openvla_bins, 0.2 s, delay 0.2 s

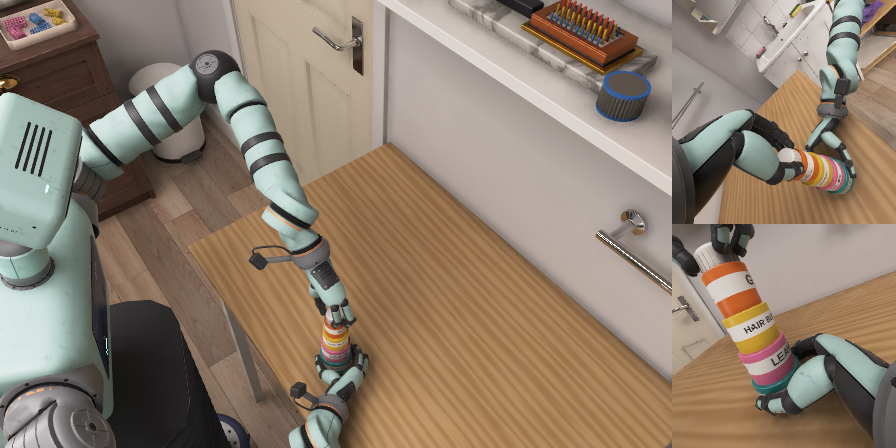R 0 249 1162, -31 -41 86, 93 -30 20, 52, tips 16 8 105, 18 72 105, 5 73 105. L -8 160 1052, 5 65 75, -67 -54 51, 22, tips 14 -21 104, 18 -52 105, 3 -59 105. Base. Camera 1062, -4 -65 -76

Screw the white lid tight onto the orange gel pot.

128 128 128 128 128 128 118 128 128 128 128 128 128 128 128 128 128 128 128 128 128 128 127 128 134 128 128 119 128 128 124 128 128 128 128
